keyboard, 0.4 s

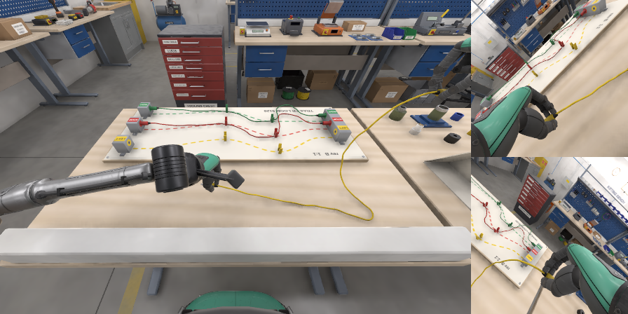R 452 179 374, -2 99 11, -18 -12 98, 8, tips 16 33 125, 23 54 125, 6 56 125, -10 42 56, -22 42 51. L -64 408 281, 1 100 2, -21 2 -98, 8, tips 15 -35 124, 23 -56 125, 5 -59 126, -10 -42 57, -22 -41 52. Base. Head 0 42. Camera 470, 0 73 69, 100 0 0

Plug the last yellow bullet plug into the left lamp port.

R> d75 r80 s11 i2 q1 x8 L> a44 r55 w42 i4 e4 l1 x8 ring 0 -1 -1 little -1 -1 -1
